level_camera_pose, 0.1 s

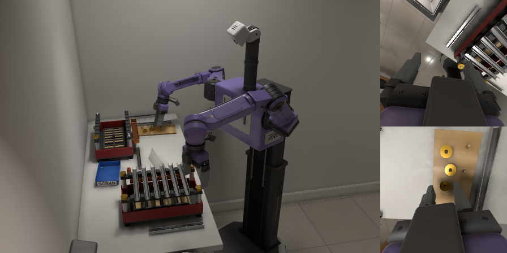R -197 1025 2033, -24 97 -10, -38 0 93, 41. L 12 813 1160, 0 100 0, -59 0 81, 94. Base. Camera 1975, 0 46 89, 100 1 0
R451756758476597490462500593041 L503703540500600500441500581094 B500500500

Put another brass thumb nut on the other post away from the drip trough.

R451758758476597490462500593041
